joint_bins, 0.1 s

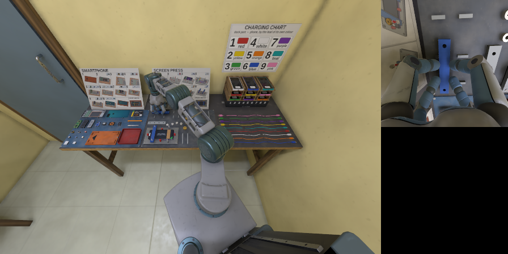R joints 30 -41 66 40 0 74 -95, 731 26 32, -1 0 -100, -28 96 0, 33, tips 0 -26 157, 26 0 157, 0 26 157, -26 0 157. Torso joints 535. Base. Head -27 52. Camera 7 129 717, 55 -28 -79, -45 -89 0

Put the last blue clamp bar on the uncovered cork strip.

128 128 128 128 128 128 128 38 128 130 128 126 128 128 128 126 128 130 128 128 128 128 128 128 128 128
